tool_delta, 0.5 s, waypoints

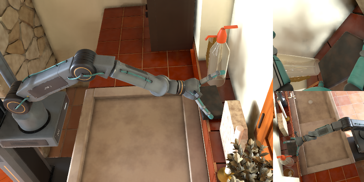R 243 926 825, 95 32 7, -32 95 -1, 142, tips 0 -109 127, 92 66 126, -100 69 117. Camera 2044, -8 73 68, 99 11 0

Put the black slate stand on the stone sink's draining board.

R500485494500500499500t500500500i502494502m505488510
